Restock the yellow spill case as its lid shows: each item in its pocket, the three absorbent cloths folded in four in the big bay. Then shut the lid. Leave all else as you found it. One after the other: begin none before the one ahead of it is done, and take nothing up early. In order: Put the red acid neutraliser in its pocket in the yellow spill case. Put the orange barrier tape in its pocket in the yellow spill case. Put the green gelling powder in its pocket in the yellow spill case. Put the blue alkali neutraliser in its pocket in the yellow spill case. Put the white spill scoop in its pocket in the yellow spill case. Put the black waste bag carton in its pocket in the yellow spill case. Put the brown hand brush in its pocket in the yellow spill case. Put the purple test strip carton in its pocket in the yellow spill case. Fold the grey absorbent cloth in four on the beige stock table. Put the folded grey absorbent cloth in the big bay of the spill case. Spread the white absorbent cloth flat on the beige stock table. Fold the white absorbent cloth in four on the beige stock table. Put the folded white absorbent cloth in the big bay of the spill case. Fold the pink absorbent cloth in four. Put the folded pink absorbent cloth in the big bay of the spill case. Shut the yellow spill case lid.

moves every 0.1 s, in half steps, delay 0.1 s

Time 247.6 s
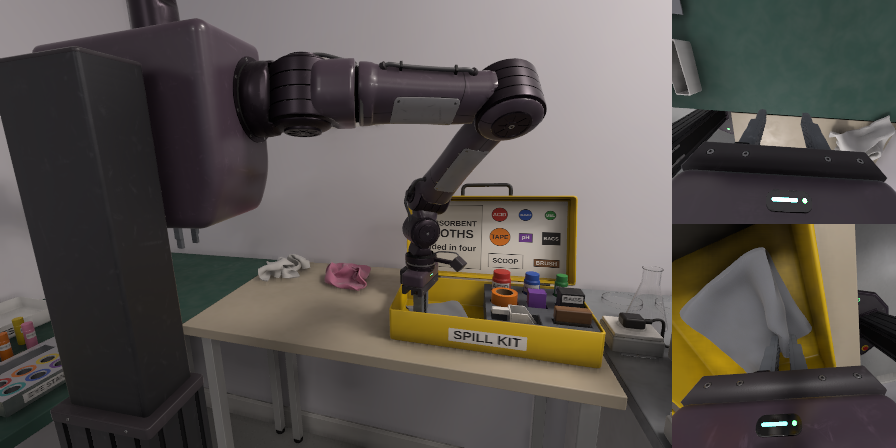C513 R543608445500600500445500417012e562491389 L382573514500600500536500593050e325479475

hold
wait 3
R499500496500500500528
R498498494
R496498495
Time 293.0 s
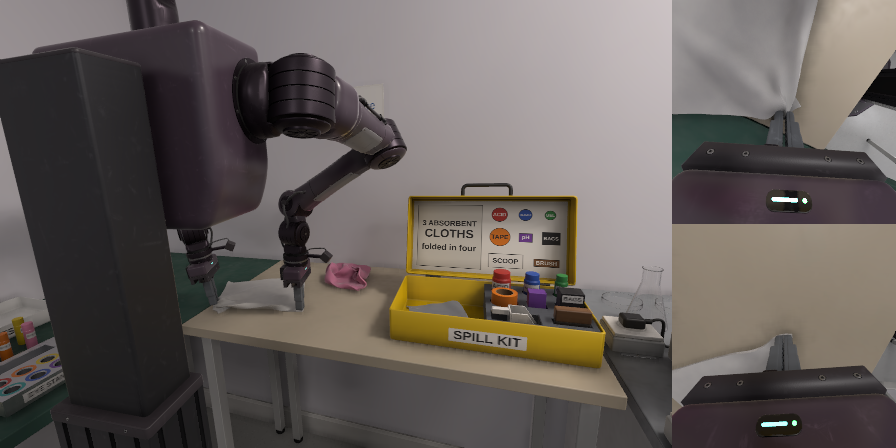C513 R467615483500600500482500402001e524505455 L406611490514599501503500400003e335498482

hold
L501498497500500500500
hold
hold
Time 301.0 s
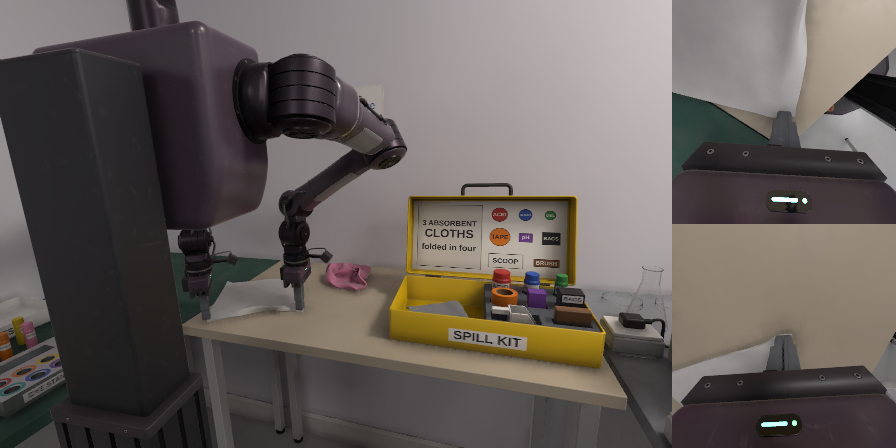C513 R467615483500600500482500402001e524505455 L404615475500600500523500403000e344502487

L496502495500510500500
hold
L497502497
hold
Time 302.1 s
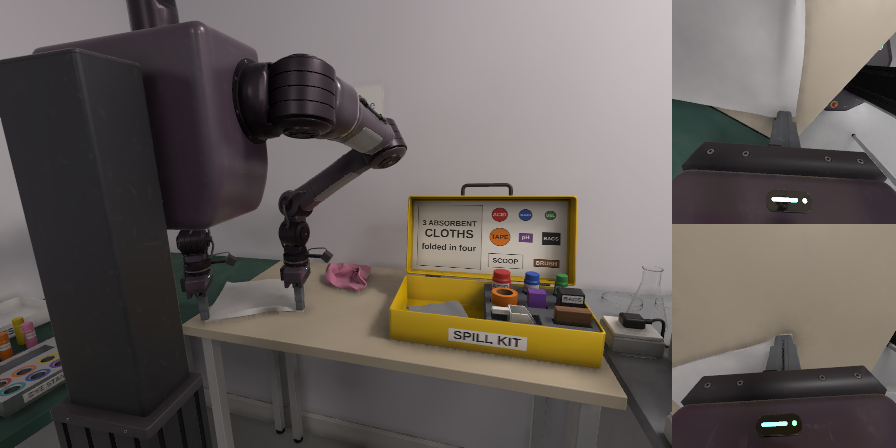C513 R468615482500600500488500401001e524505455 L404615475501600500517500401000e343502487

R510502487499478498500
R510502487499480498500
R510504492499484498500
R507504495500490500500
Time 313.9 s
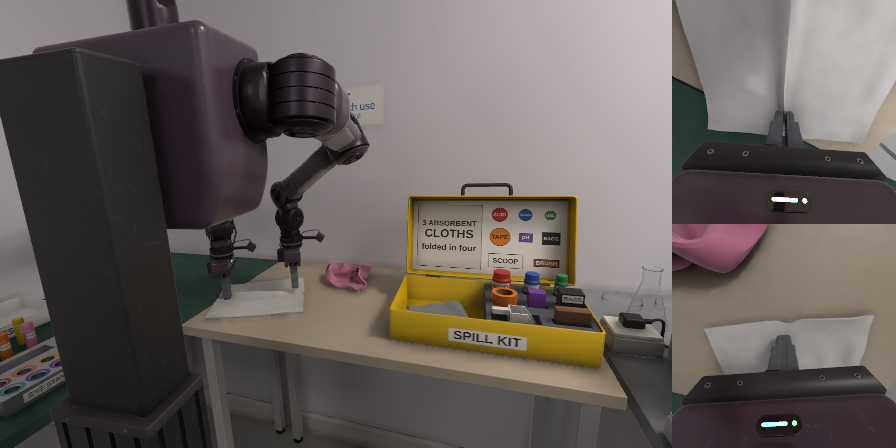C513 R461610511500600499510499400000e504502464 L409615507500600500509500400004e353499491

R501498497500500500527
hold
hold
hold
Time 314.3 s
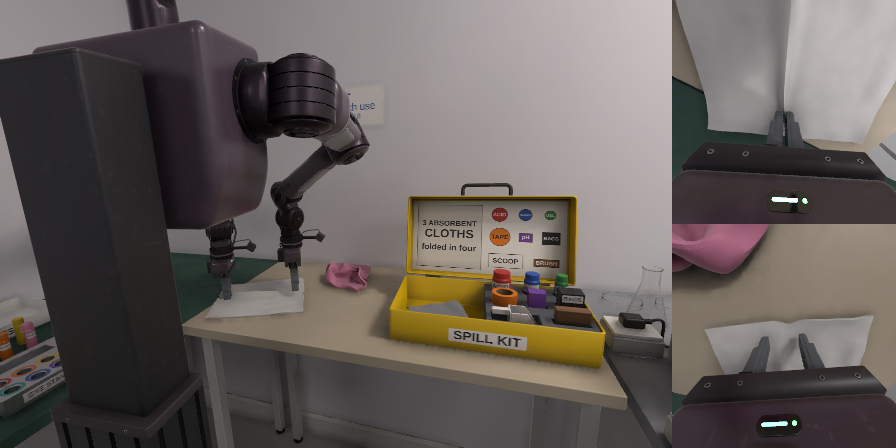C513 R461610511500600499510499400042e504502464 L409615507500600500509500400004e353499491

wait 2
R501508497503500501504
R502516495
R501520493
R500518496
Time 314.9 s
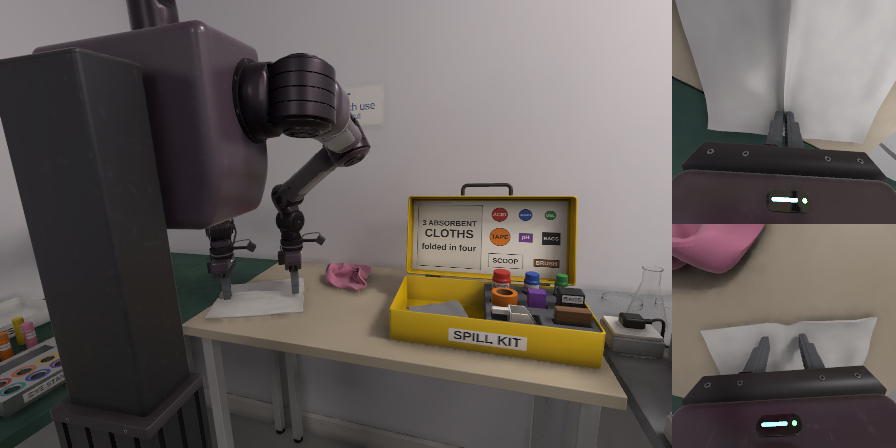C513 R461612510500600500510500400046e504503463 L409615507500600500509500400004e353499491

R500510496
hold
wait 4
R501502497
R501504497
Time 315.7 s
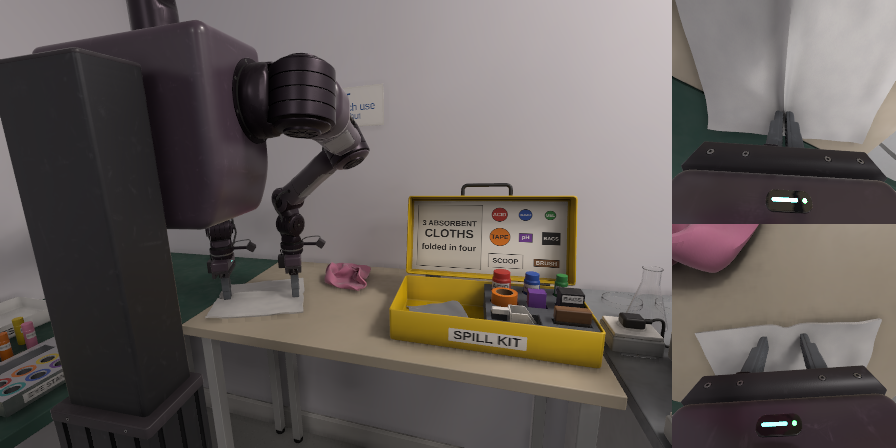C513 R461614510500600500510500400046e504505463 L409615507500600500509500400004e353499491

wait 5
R501504497500500500492
hold
R501502497
hold
R501504497500500500492
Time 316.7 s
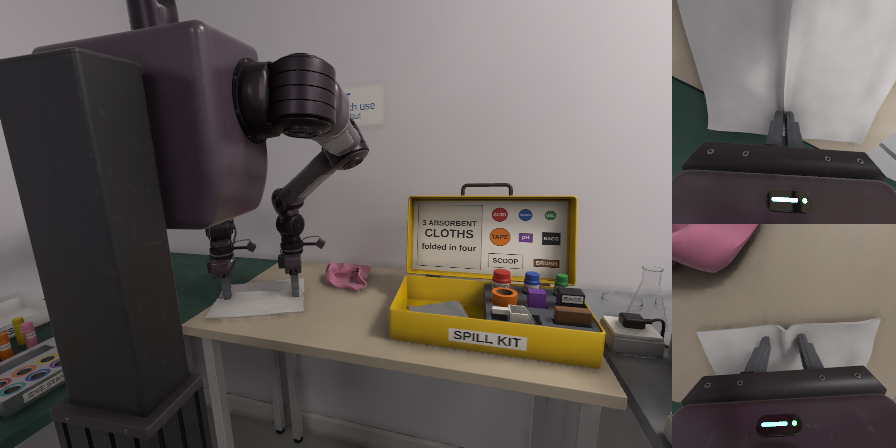C513 R461615510500600500510500400038e503505463 L409615507500600500509500400004e353499491

hold
R501502497500500500492
hold
R501504497500500500492
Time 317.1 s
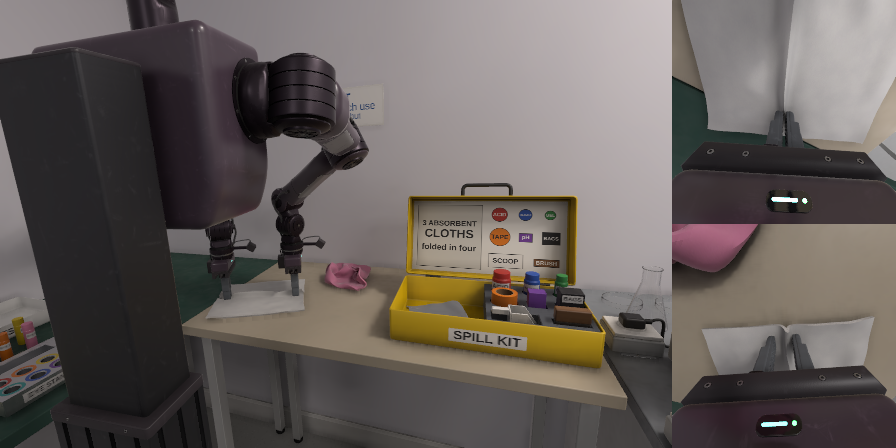C513 R461615510500600500510500400022e503505463 L409615507500600500509500400004e353499491

hold
R501502497500500500494
hold
R502504499500500500497
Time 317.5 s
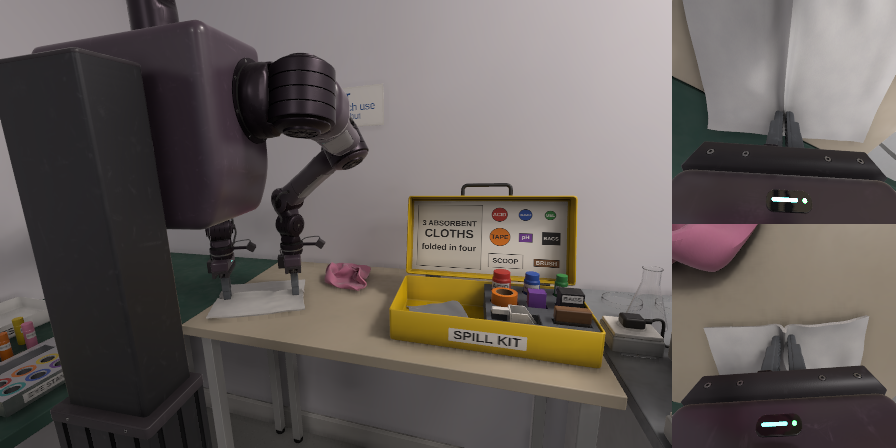C513 R461615510500600500510500400009e503505463 L409615507500600500509500400004e353499491

hold
R504504499502500499497
hold
R502502499
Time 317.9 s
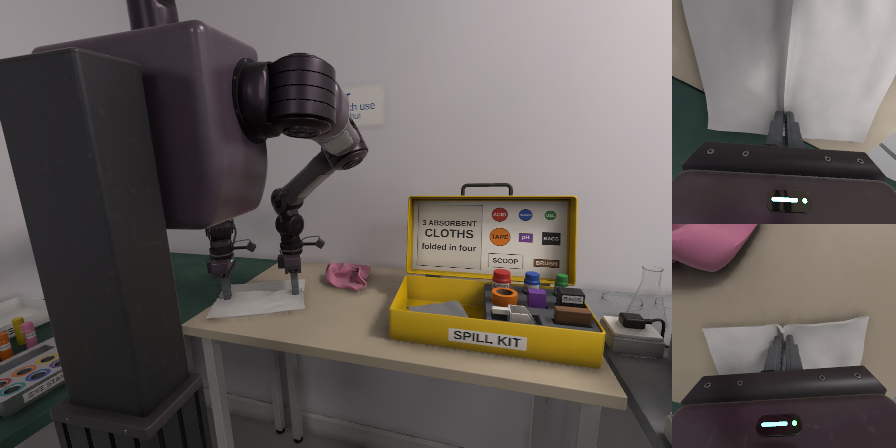C513 R461615510500600500510500400004e503505463 L409615507500600500509500400004e353499491

hold
R502504499
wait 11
R504484499 L501486497
R506466498499502503500 L503466497
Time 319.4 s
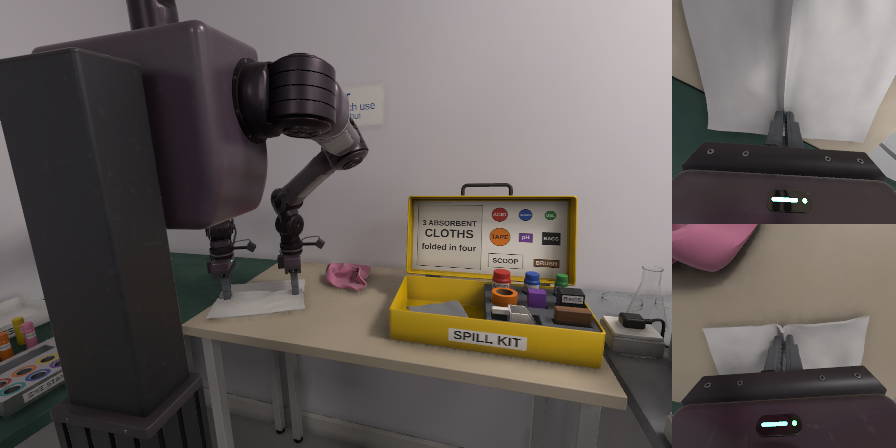C513 R461614510500600501510501400004e503505463 L409614507500600500509500400003e353499491

R509446494 L507446497
R511434489500504500500 L509432494500502500500
R514430486500506500500 L513428495500506500500
R517434484498508501500 L518432497500510500500
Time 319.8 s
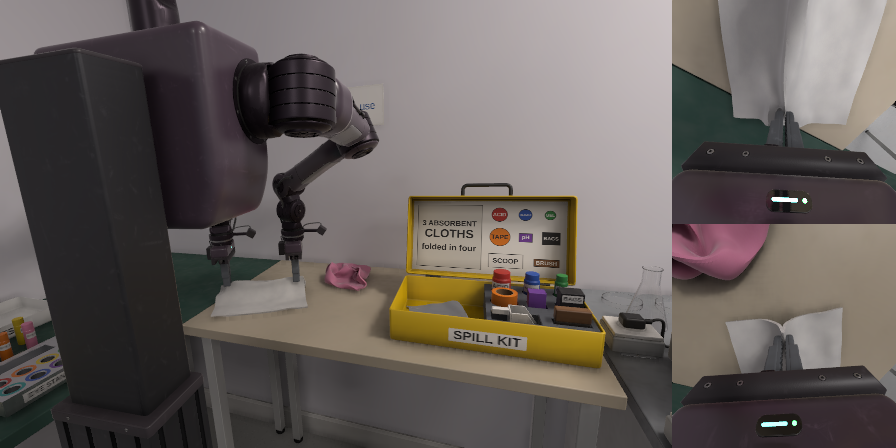C513 R463602509499600501507501400004e509499463 L411602507500600500508500400003e350494491

R524436484498510501500 L523436499500510500500
R528440483500510500500 L529438502500510500500
R537446479500514500500e538468487 L539442502498516501500
R543452474498518501500e540460482 L548450502500520500500
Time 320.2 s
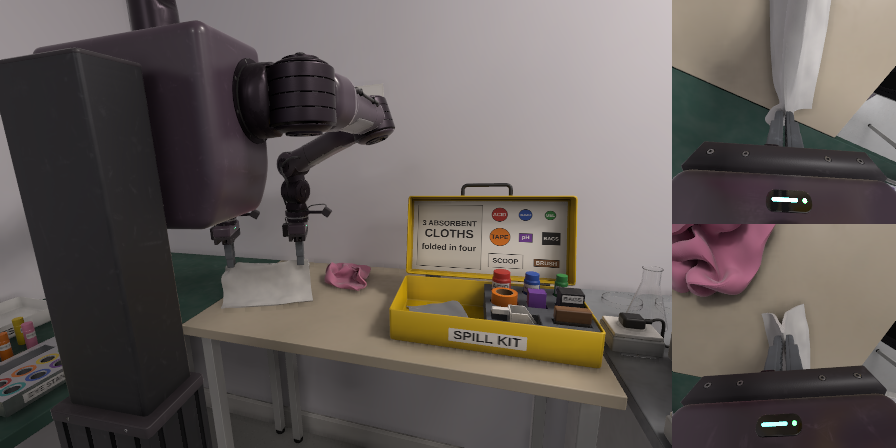C513 R468588506499600501500501400004e519492460 L416588507501600500499500400003e350487492

R551460471498522501500e542458477 L557460503500522500500
R555466470500522500500 L562468503500522500500
R559476470499522498500 L565476506500522500500
R559484470500522500500 L566484508500520500500
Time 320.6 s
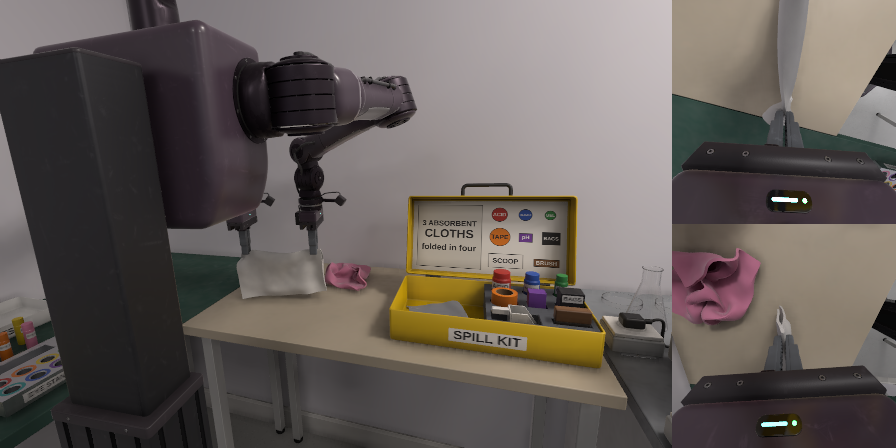C513 R480580500499600500484500401004e529483454 L429580509501600500483500401003e360483495

R555492471500520500500 L562490505500518500500
R551496476498518501500 L555496504502518499500
R539498480498516501500 L543498505502514499500
R528498484499512498500 L531500503500510500500
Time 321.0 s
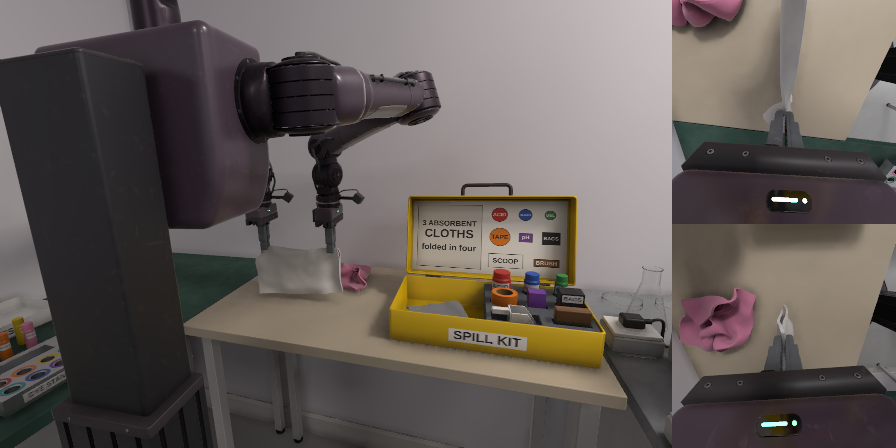C513 R492578495499600500469499405004e540483446 L443578510500600500469500405003e373482497

R513498490 L515500500
hold
hold
L497498499
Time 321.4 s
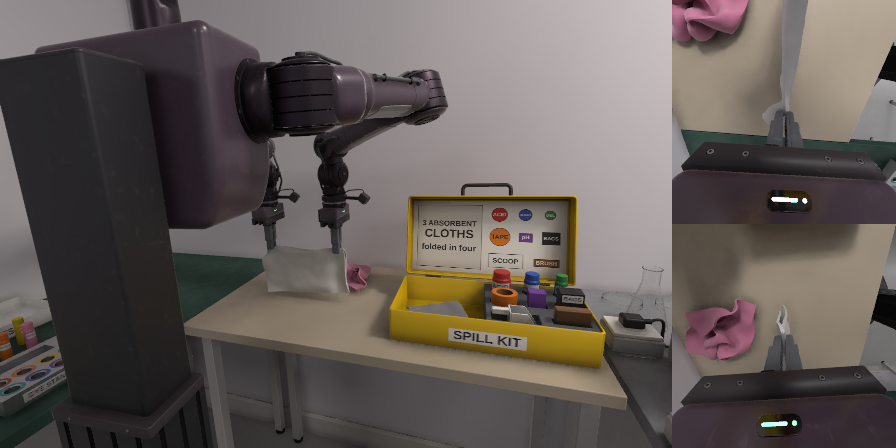C513 R495578493500600500466500406004e542483443 L446578511500600500466500406003e378482497

hold
hold
R499500498 L497498497
R497500499
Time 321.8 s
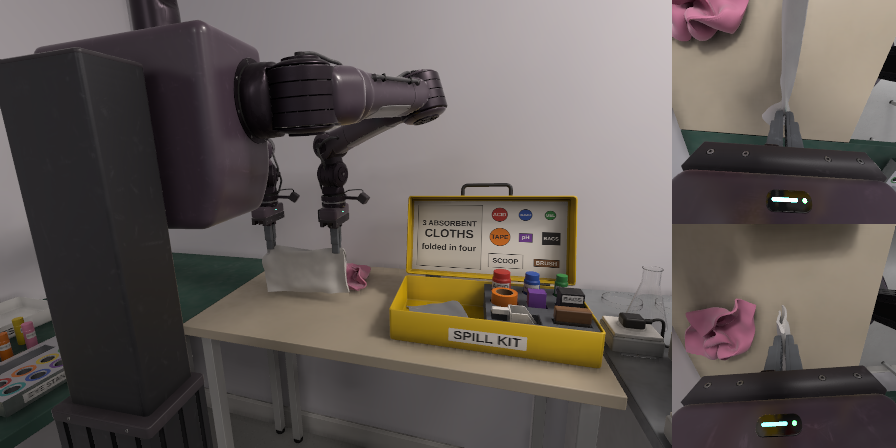C513 R495578493500600500466500406004e542483443 L446578511500600500466500406003e378482497

hold
hold
hold
hold
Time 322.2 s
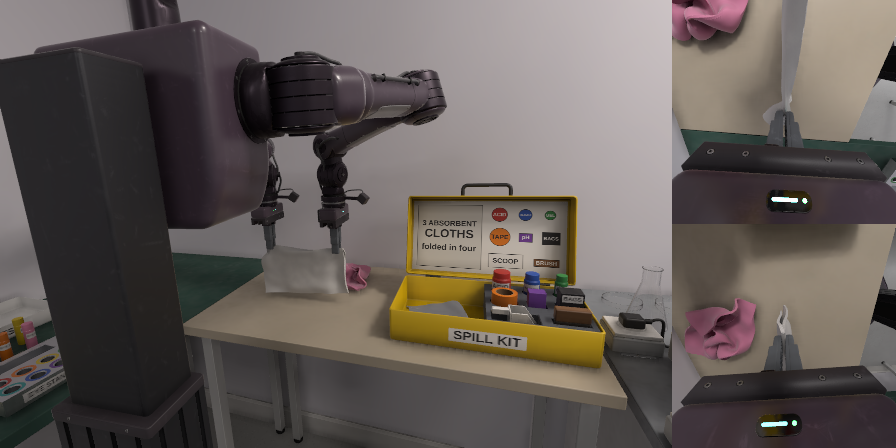C513 R495578493500600500466500406004e542483443 L445578511500600500466500406003e378482497

hold
hold
hold
hold
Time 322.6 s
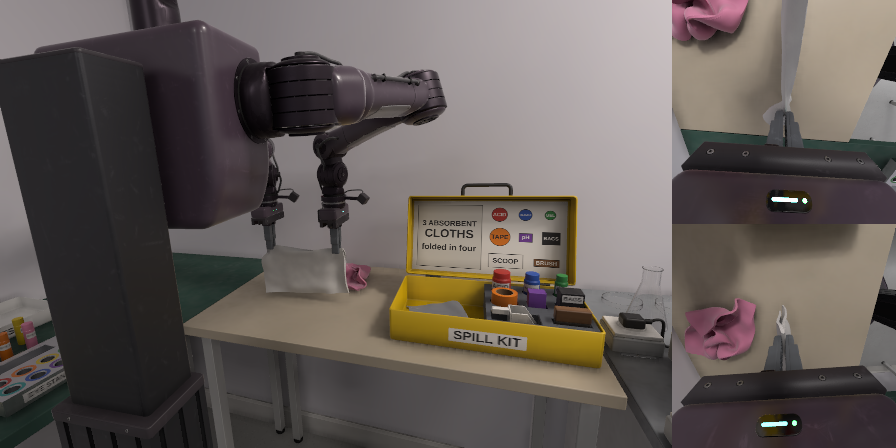C513 R495578493500600500466500406004e542483443 L446578511500600500466500406003e378482497

hold
hold
hold
hold
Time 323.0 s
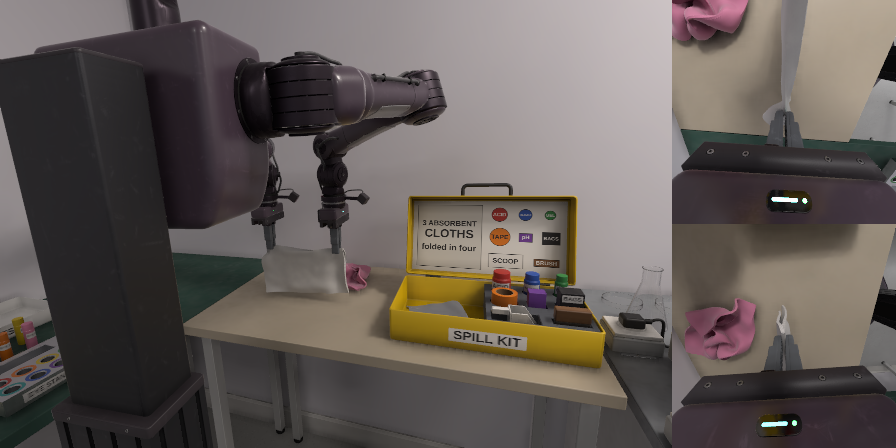C513 R495579493500600500466500406004e542483443 L446578511500600500466500406003e378482497

hold
hold
hold
hold
hold
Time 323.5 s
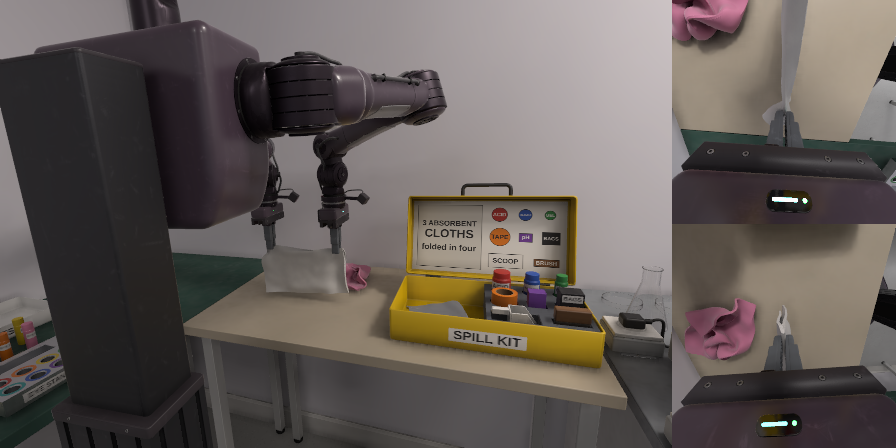C513 R495578493500600500466500406004e542483443 L446578511500600500466500406003e378482497

hold
hold
hold
hold
hold
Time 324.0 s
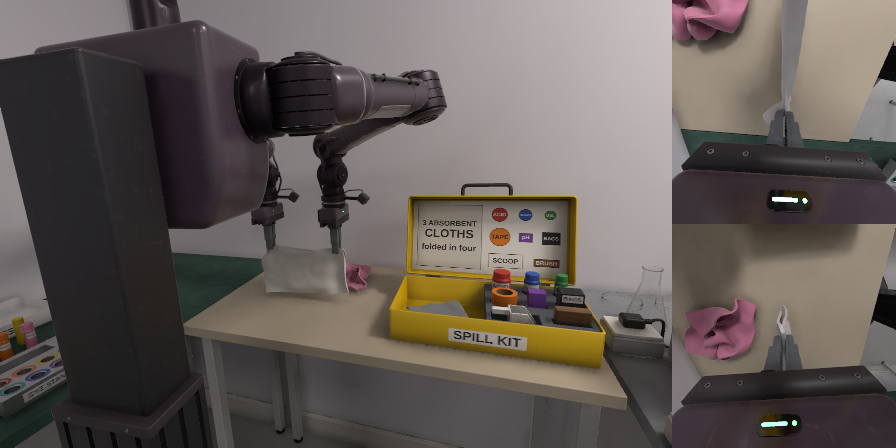C513 R495579493500600500466500406004e542483443 L446578511500600500466500406003e378482497

hold
hold
hold
hold
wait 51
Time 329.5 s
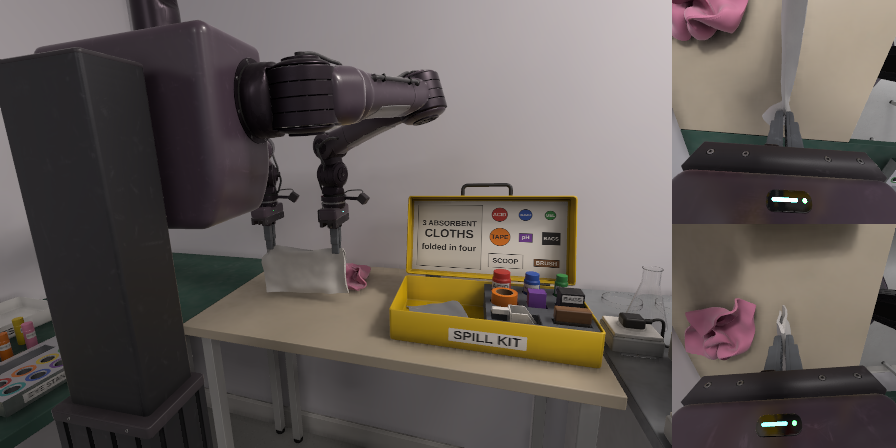C513 R495579493500600500466500406004e542483443 L446578511500600500466500406003e378482497

hold
hold
hold
hold
hold
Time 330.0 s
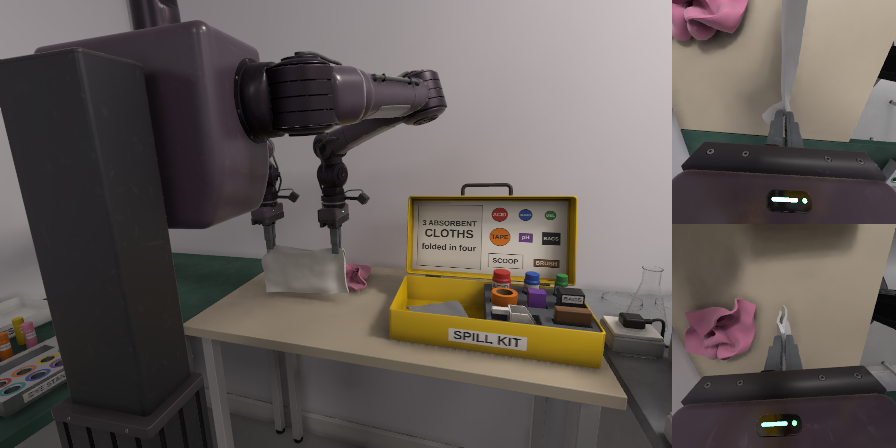C513 R495579493500600500466500406004e542483443 L446578511500600500466500406003e378482497

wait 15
R496506489 L494508490
R490516480500502500500 L491518482
R486524471e500506500 L489526472502502499500e496506501
R484528465e501510497 L487530467e496508501
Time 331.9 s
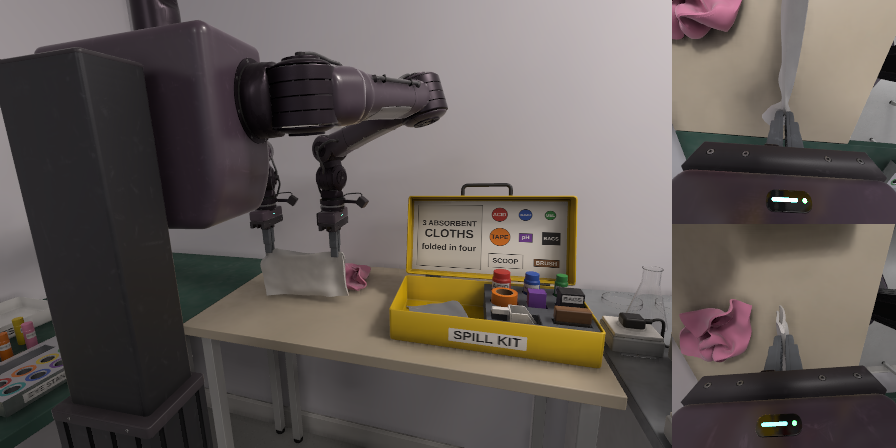C513 R494581491500600500465499406004e542484443 L445581509500600500466500406003e377483497

R485526463e504516499 L487528462e494516500
R484526461 L484528461
R484526461 L485526463
R484528461 L485528463
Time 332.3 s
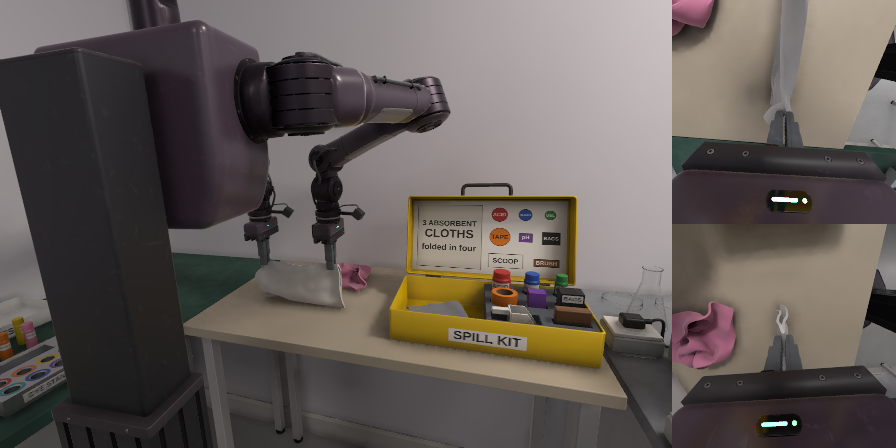C513 R490588483500600500465500406004e543487442 L442588501500600501466501406003e375486497

R485528463 L485528463
R486530465 L485530463
R486532465 L487532467
R487534467 L487534467
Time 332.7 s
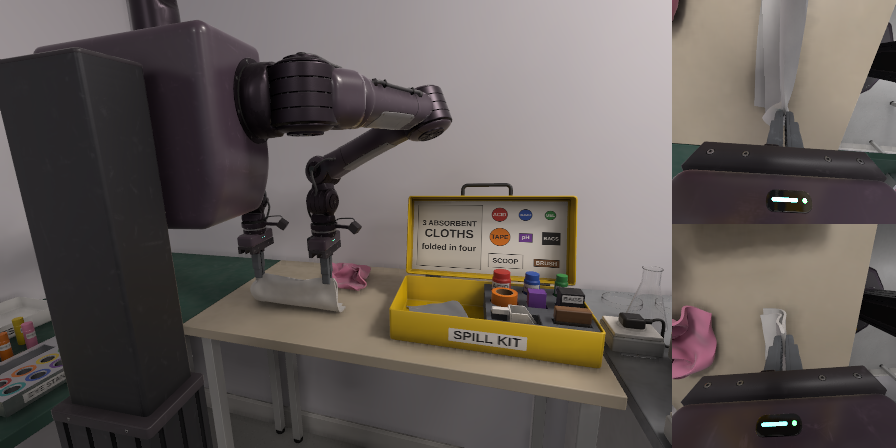C513 R488594475500600500465500406004e544491441 L439595493500600501465501406003e374490497

R487534467 L487534467
R487534468 L487534467
R489534468e494518502 L488534470
R488536470e493516505 L488536470
